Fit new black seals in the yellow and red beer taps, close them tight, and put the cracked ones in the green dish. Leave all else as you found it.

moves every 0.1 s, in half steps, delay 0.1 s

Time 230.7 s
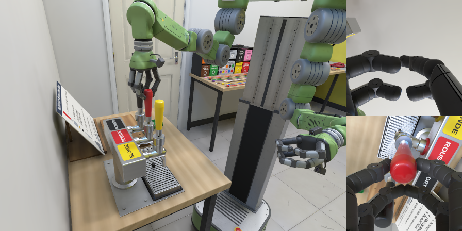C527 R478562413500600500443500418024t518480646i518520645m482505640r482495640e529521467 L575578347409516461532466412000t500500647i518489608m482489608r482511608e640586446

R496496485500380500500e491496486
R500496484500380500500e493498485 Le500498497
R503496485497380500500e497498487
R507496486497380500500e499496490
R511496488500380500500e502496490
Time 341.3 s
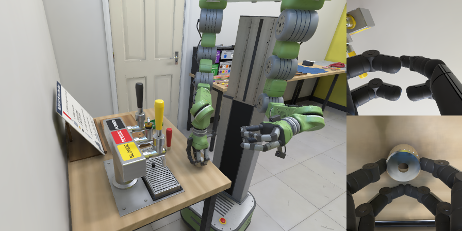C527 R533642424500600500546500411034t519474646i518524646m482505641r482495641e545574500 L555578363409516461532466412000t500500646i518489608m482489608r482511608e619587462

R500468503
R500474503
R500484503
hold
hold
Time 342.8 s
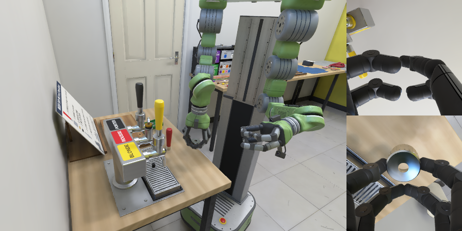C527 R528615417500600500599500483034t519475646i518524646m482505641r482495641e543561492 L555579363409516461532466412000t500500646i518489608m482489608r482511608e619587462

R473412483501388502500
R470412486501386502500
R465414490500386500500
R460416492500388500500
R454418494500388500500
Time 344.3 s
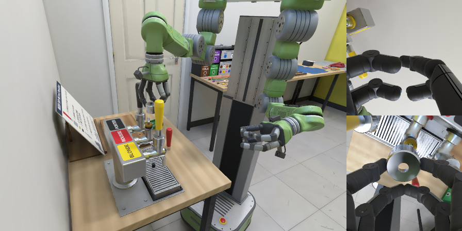C527 R485572414500600500414500551034t519475646i518524646m482505641r482495641e523527479 L555579363409516461532466412000t500500646i518489608m482489608r482511608e619587462

R494530505500484500500
R498528504
R500524503
R501518502
R503516503
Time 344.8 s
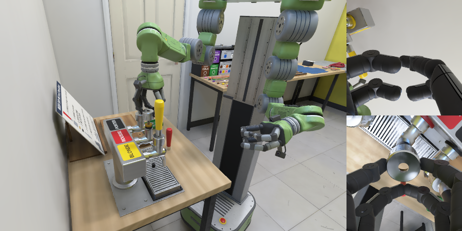C527 R483579414500600500407500538034t519475645i518524646m482505641r482495641e521531479 L555578363409516461532466412000t500500646i518489608m482489608r482511608e619587462

R503512503498500501500
R501508504
hold
hold
hold
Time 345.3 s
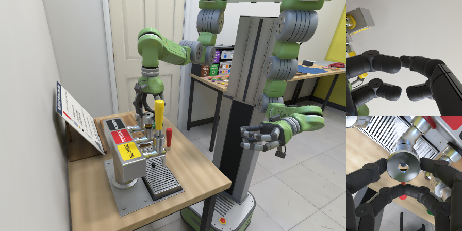C527 R483582414500600500407500538034t519475646i518524646m482505641r482495641e522534480 L555578363409516461532466412000t500500646i518489608m482489608r482511608e619587462

R501500502
R501504502
R501508502
R501508502
R501508504
R500508503
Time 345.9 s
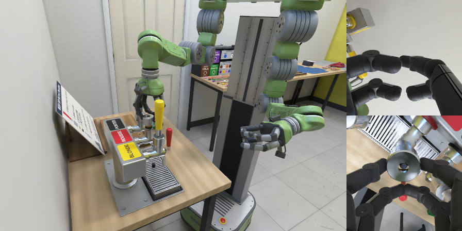C527 R483584414500600500407500538034t519475645i518524646m482505641r482495641e522535480 L555578363409516461532466412000t500500646i518489608m482489608r482511608e619587462

R500510503
R501508502
R503510503
R501510504
R501510504
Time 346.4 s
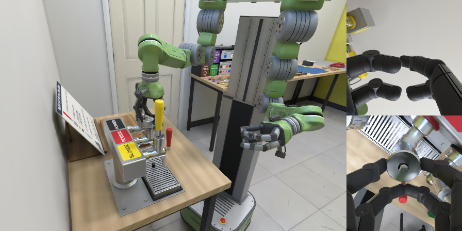C527 R483587414500600500407500538034t519475646i518524646m482505641r482495641e522537480 L555578363409516461532466412000t500500646i518489608m482489608r482511608e619587462

R500508503
R500510503
R500508503
R501506502
R501502502
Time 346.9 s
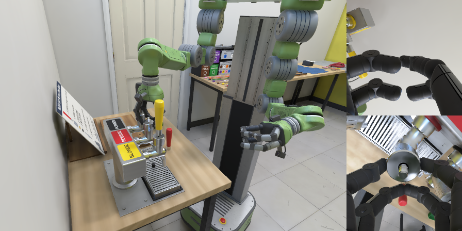C527 R483590414500600500407500538034t519475645i518524646m482505641r482495641e522538480 L555578363409516461532466412000t500500646i518489608m482489608r482511608e619587462

hold
hold
R506500498500546500500t500529488i500459479m500474484r500526484
R512500493500594500500t500530487i500457477m500473482r500527482
R514500488500616500500r500528482
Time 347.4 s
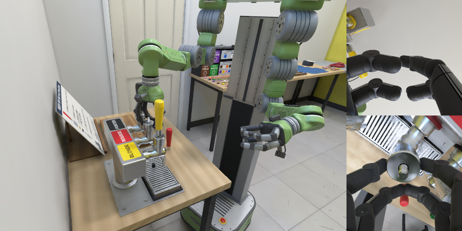C527 R483590414500600500412500547034t518475645i518524645m482505641r482495641e522539480 L555578364409516461532466412000t500500646i518489608m482489608r482511608e619587462

R511500485500618500500
R507500484500620500500t500530487
R504500483500620500500
R500500482500620500500
R496500483500620500500
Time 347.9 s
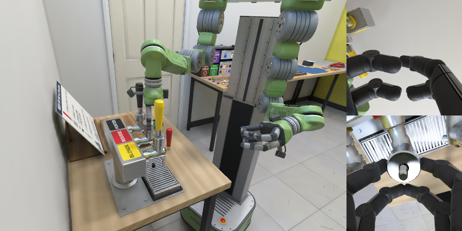C527 R486590410500600500496500600034t518475645i518525645m482505641r482495642e522544477 L555578364409516461532466412000t500500646i518489608m482489608r482511608e619587462

R493500485498618501500
R490500488498618501500
R487500490500618500500
R485500492500618500500
R483500496500618500500
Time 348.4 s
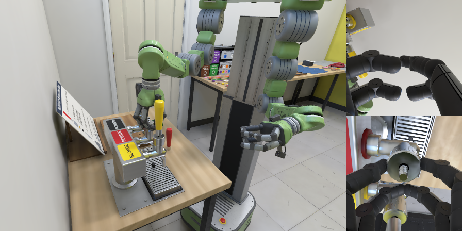C527 R484591406500600500585500553034t518475645i518525646m482505641r482495642e520547472 L555578363409516461532466412000t500500646i518489608m482489608r482511608e619587462

R482500500498618501500
R483500504498618501500
R484500506498616501500
R485500510499616498500
R487500513499618498500
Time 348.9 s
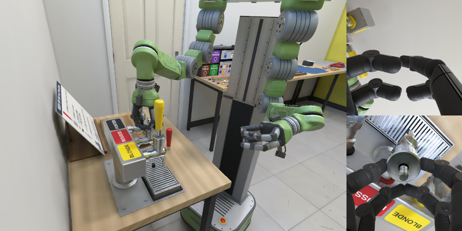C527 R479591406499600500588501453034t518475646i518525645m482505641r482495642e517549470 L555578364409516461532466412000t500500646i518489608m482489608r482511608e619587462

R490500516500618500500
R494500518500618500500
R497500518500618500500
R501500520500618500500e502508512
R505500519500618500500e507498515 Le501492502
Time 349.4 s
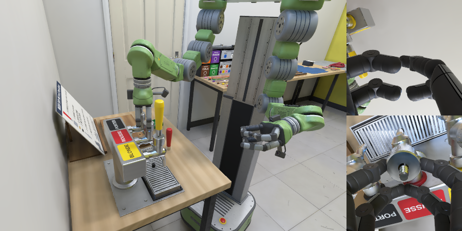C527 R477591410500600500504500400034t518475646i518524645m482505641r482495642e515553472 L555578364409516461532466412000t500500646i518489608m482489608r482511608e619587462

R508500516500620500500t500524491i499466485m500479487r500522487e510494518 Le500498500
R511500517500618500500t500508498i500487497m500492497r500508497e510498515 Le500506497
R513500513500604500500t500499500i500501500m500501500r500499500e509504511
R505502503501526502500i500501500
R493502495501442502500t500499500i500502500m500501500r500499500
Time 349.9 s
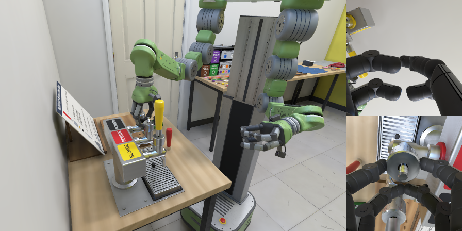C527 R479591414500600500415500448037t518472646i518526646m482506642r482493643e518553476 L555578364409516461532466412000t500500646i518489608m482489608r482511608e619587462

R490500491500394500500t500498500i500501500m500501500r500499500
R490498488500386500500t500495500i500505500m500508501r500492501
R494498487500384500500t501494500i500504500m500517503r500483503
R498496486500384500500i500502500m500519503r500481503
R504498486500384500500t500499500m500515502r500485502
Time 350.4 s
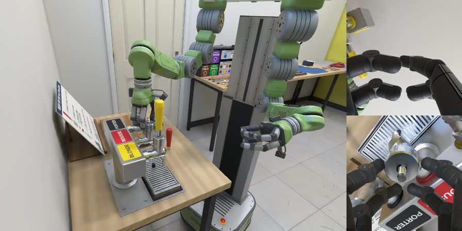C527 R477591411500600500480500402047t518467646i518530646m482514644r482485644e516549474 L555578363409516461532466412000t500500646i518489608m482489608r482511608e619586463

R507498486500386500500t500502500m500509501
R510498487499386498500t500504500m500505501r500496501
R511496488499384498500r500498501
R515498493500384500500
R517498496498384501500r500499500
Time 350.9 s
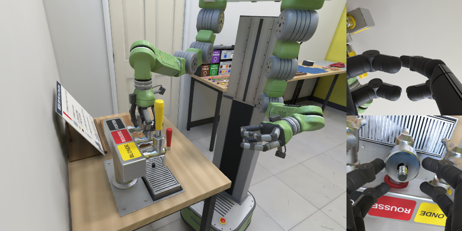C527 R478591406500600500574500433046t518469646i518530646m482530646r482470646e517544471 L555578363409516461532466412000t500500646i518489608m482489608r482511608e619586463

R517498499498384501500e511480504 Le500502497
R520500502500386500500
R518498506500386500500
R518500509500384500500
R514498514500384500500
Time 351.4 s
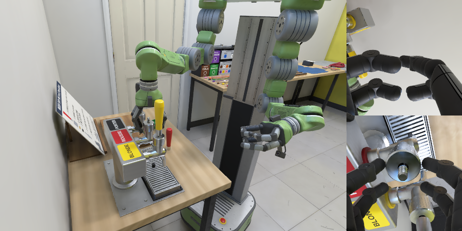C527 R483591406500600500596500528045t518469646i518530646m482530646r482469646e520540473 L555578363409516461532466412000t500500646i518489608m482489608r482511608e619587463

R514498517500384500500
R510498518500386500500
R508500519500384500500
R504500520502384499500
R499498521502384499500
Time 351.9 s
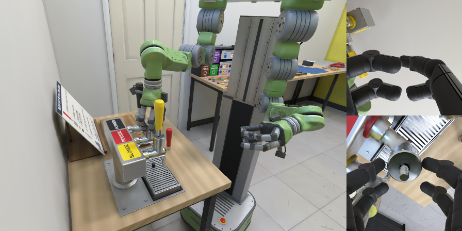C527 R486591409500600500525500597045t518469646i518530646m482530646r482469646e523537477 L555578363409516461532466412000t500500646i518489608m482489608r482511608e619587463

R495498519500386500500e499500511 Le502500499
R493498519500384500500e499508511
R488500517500384500500e495508507
R487498513500384500500t500502500i500498500m500498500r500503500e494498505
R486500512500386500500t500508500i500492500m500492500r500508500e491496502
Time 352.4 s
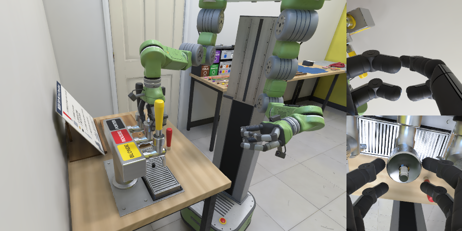C527 R484591413500600500430500571045t518469646i518530646m482530646r482469646e523537480 L555578363409516461532466412000t500500646i518489608m482489608r482511608e619587462

R486498509500392500500t500511500i500489500m500488500r500512500e492496499
R490500506500430500500t500502500i500499500m500499500r500501500e493498498
R495498504500472500500t500510496i500484495m500486495r500514495e496498498
Rt500522490i500468485m500472486r500528486
R500498503500500500500t500530486i500458478m500463479r500537479
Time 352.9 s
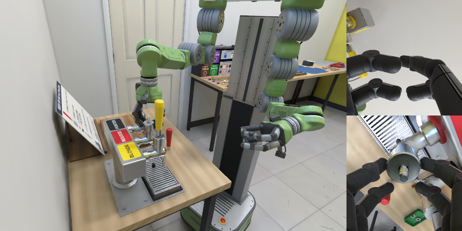C527 R482591414500600500400500507036t519474646i518526646m482516644r482483644e522536480 L555578363409516461532466412000t500500646i518489608m482489608r482511608e619586463

R501498502500508500500m500476486r500525486
R508498501500548500500t500533485i500456477m500479488r500522488
R514498498498594501500t500532486m500479489
R516498494498620501500
R515498490500624500500
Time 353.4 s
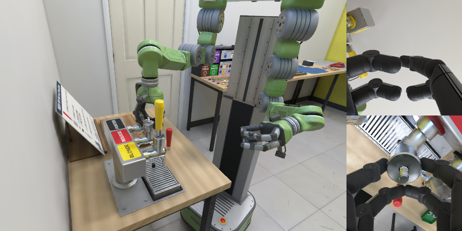C527 R483591414500600500408500539034t519475646i518525646m482505639r482495640e522538480 L555578364409516461532466412000t500500646i518489608m482489608r482511608e619586463

R513498487500624500500
R508498485500624500500m500478487
R506498485498624501500
R502498483498624501500
R497498484500624500500
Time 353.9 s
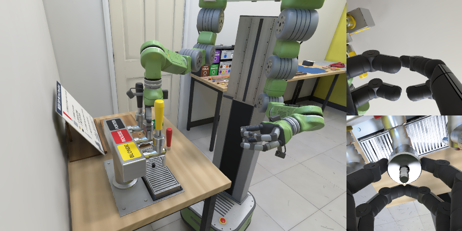C527 R486591410500600500493500600034t519476646i518525646m482505640r482495640e522543477 L555578363409516461532466412000t500500646i518489608m482489608r482511608e619586463

R493498485500624500500
R490498488498624501500
R488498489498624501500
R486498493498624501500
R483498496500624500500
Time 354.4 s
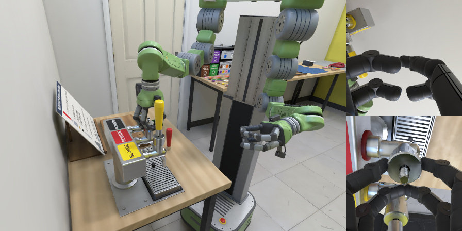C527 R483591406500600500586500551034t519476646i518526646m482505640r482495640e520546472 L555578364409516461532466412000t500500646i518489608m482489608r482511608e619586463

R482498500500624500500
R483496504498624501500
R485496507498624501500
R485498510498624501500
R489498515500624500500
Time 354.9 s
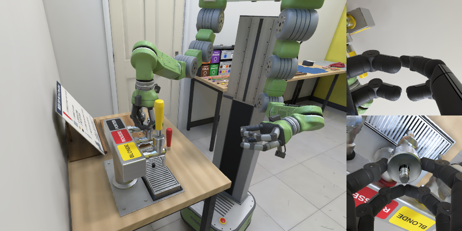C527 R479591407500600500585500447034t519476646i518525646m482505640r482495640e517549471 L555578364409516461532466412000t500500646i518489608m482489608r482511608e619586463

R490498516500624500500
R494498518500624500500
R498498520500624500500
R503498519500624500500e503508510 Le499502498
R505498519500626500500t500525490i501465484m500483490r500517490e507496515 Le500504497
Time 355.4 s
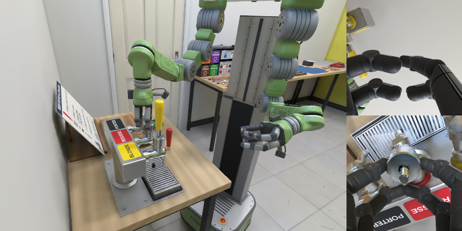C527 R477591411500600500491500400034t519475646i518525646m482505640r482495640e516553473 L555578364409516461532466412000t500500646i518489608m482489608r482511608e619586463

R510498518500624500500t500509497i500487496m500494497r500506497e507496512
R512498514500608500500t500499500i500501500m500501500r500499500e506504508
R504498505500530500500t500499500i500501500e500498500
R495498497500444500500t500499500i500502500m500501500r500499500
R490498491500396500500t500499500i500502500m500502500r500499500
